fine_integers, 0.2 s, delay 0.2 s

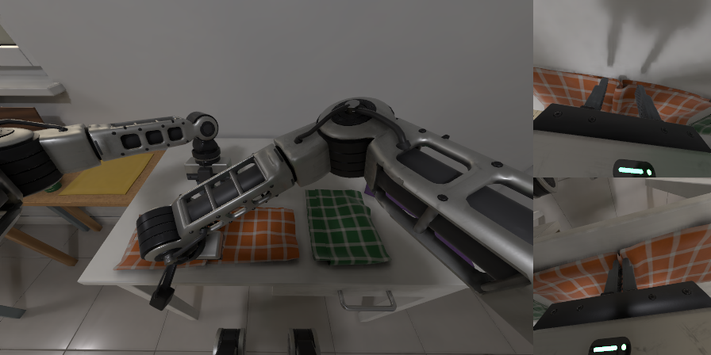R 298 144 162, 26 0 -97, 0 100 0, 4. L 452 153 182, -26 -1 -97, 0 -100 1, 49. Base. Head 0 45. Camera 121 0 595, 71 0 -71, 0 -100 0
29834,14363,16171,-15,28788,8,403,45190,15285,18210,31088,-51,-4110,4851,0,0,0,7,7833

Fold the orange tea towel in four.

29828,14364,16163,-4,28797,19,0,43322,15611,15274,31088,-51,-4111,3551,16,-2,-6,21,7813
